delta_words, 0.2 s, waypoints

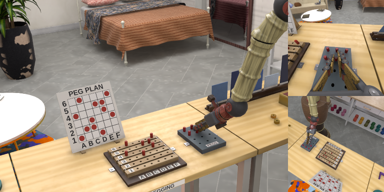R 200 799 1390, -44 65 61, 81 0 58, 11. Camera 851, -2 41 91, 100 5 0

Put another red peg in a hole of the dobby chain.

R left 7 up 44 near 5 tipaway 0 close 11
